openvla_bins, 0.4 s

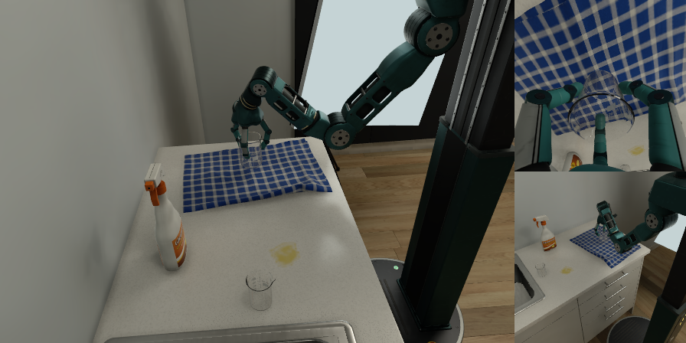R -23 -76 1165, 6 83 56, 75 33 -58, 62, tips 0 -38 152, 34 20 152, -36 21 152. Camera 688, -5 -83 -56

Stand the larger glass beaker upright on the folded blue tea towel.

128 138 141 128 128 128 82 128 128 128 128 128 128 128 128 128
